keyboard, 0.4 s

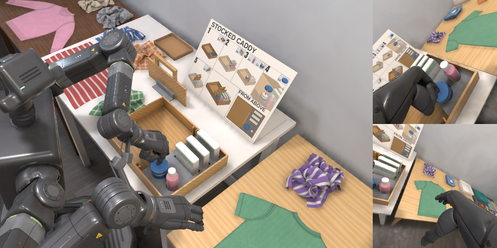R -30 728 322, 0 100 0, 94 0 33, 96, tips 15 -12 123, 21 106 124, 4 106 125, -13 107 122, -28 104 102. L -86 863 585, 0 100 0, -97 0 -23, 0, tips 21 -44 80, 18 -48 124, 6 -43 74, -10 -41 66, -22 -39 60. Base. Camera 1805, 1 76 65, 100 -1 0

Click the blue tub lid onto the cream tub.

L> a2 f8
